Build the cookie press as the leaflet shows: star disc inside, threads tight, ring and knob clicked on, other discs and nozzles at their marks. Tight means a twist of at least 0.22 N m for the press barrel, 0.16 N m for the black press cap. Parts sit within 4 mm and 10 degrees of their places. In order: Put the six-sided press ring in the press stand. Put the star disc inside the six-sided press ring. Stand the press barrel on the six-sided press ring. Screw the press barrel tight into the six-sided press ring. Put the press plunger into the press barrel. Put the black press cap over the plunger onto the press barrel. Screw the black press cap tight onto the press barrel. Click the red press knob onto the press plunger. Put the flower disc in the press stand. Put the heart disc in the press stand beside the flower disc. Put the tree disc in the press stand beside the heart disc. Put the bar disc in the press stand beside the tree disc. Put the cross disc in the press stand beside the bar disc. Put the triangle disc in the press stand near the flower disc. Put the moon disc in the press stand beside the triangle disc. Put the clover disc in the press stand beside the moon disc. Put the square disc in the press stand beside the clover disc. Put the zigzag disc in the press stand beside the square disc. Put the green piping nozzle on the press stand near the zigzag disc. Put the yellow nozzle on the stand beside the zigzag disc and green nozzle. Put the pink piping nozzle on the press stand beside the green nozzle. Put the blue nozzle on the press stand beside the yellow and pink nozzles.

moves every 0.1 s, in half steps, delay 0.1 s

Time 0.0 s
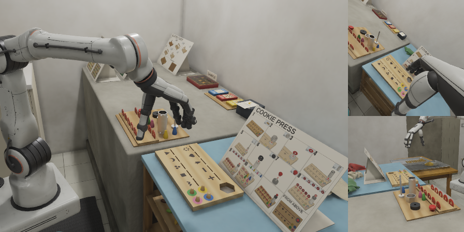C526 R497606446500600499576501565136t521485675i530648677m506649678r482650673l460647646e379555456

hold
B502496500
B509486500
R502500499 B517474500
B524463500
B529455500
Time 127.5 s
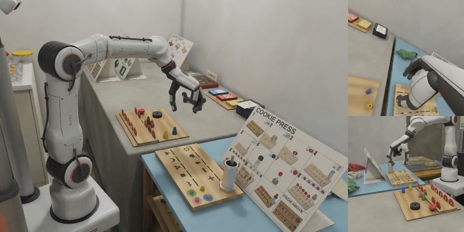C526 R517626539501600498600499508070t521521677i533612678m509612678r486557594l470555585e425555449

R454506593503478503500
R455512595503478501500
R457520594503480501500
R458528592503482501500
R459538589503482503500
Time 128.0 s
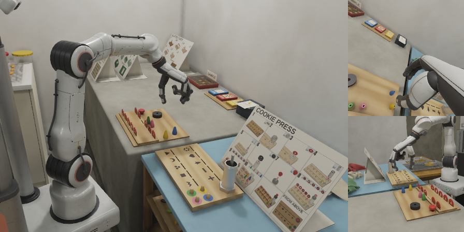C526 R505629565500600498596500528070t521521677i533612678m509612678r486557594l470555585e429557461

R459546584505482502500
R462556581504484500500
R464560576503486501500
R466562575503486501500
R465562573504488500500
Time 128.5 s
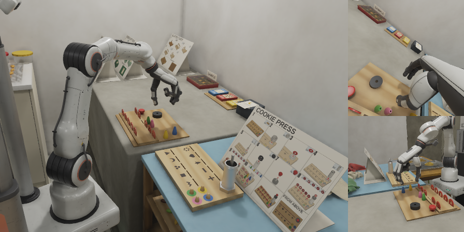C526 R494644588500600498591501542070t521521677i533612678m509612678r486557594l470555585e432562476

R466560570504488500500
R470558564503488501500
R480548544503492501500
R491536519504496500500
R498516505
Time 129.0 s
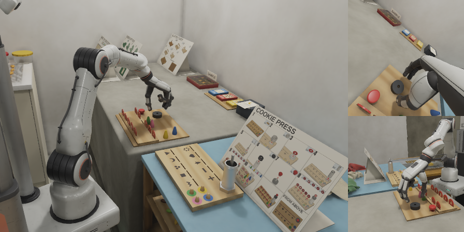C526 R486659604500600498586501551070t521521677i533612678m509612678r486557594l470555585e433567487

R500504500
hold
hold
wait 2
R500498496
R502498495
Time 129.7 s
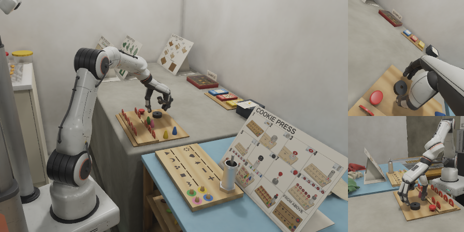C526 R486661605500600500586500551070t521521677i533612678m509612678r486557594l470555585e433567487

hold
hold
hold
R500518496t500505500i500495500m500495500
R500536496
R500536496498500501500t500505500i500495500m500495500
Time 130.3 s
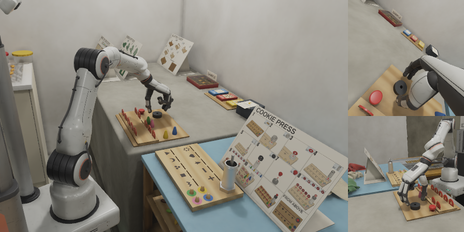C526 R486664604500600499586501551065t521523677i533609678m509609678r486557594l470555585e434568488

R501520497t500504500i500495500m500495500
Rt500504500i500495500m500495500
Rt500504500i500495500m500495500
R498498496t500504500i500495500m500495500
Rt500504500i500495500m500495500
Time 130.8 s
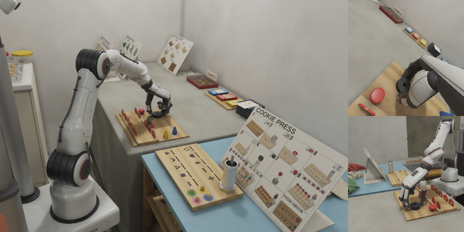C526 R487668604499600499586501551051t522529677i533602678m509601678r486557594l470555585e434569489

Rt500499500i500501500m500495500
Rt500504499i500499499m500499499
Rt500510498i500496499m500498499r500501497l501500497
R499494498t501517497i499493499m500495498r500500496l501501496
R499484498i499492499r500500496
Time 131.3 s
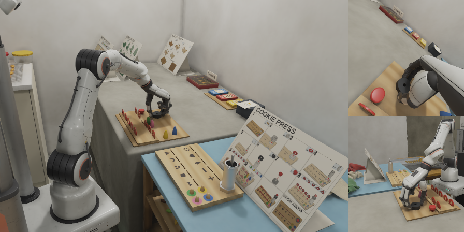C526 R486668604499600499586501551047t521531676i534601678m509599678r486557591l470556582e434569489

R501472497m500492498r500500496l501501496
R501464497i499491499r500500496
R501464497r500501496l501501497
R499476498t501515497i499492498r500501496l500501497
hold
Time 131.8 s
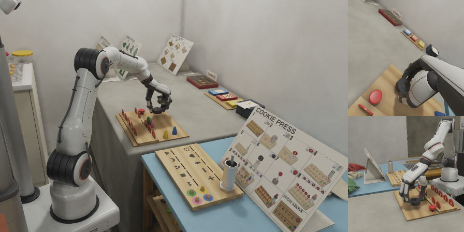C526 R487660604500600499586501551047t521531676i534600678m509599678r486558585l470558577e433567487

R499498498r499501496l500501497
hold
Rr499501497l500501497
hold
R500496496r500502498
R504482489
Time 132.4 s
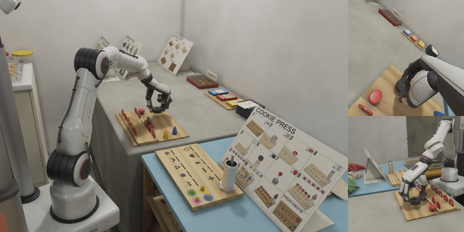C526 R486660604499600499586501551047t521531676i534600678m509599678r486559580l469559573e433567487

R508464479502496499500
R520448456502490499500
R530440436500486500500
R534436425500486500500
R535434423500484500500
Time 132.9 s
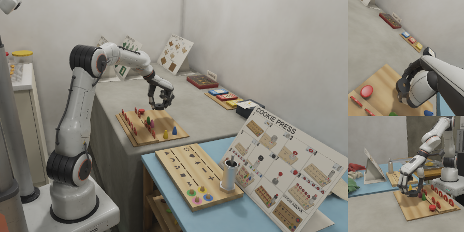C526 R492649594500600499582500558047t521531676i534600678m509599678r486560580l469559572e432561473

R536434420500484500500
R536432420498484501500
R538436419498484501500
R539440416498482501500
R541450411498480501500
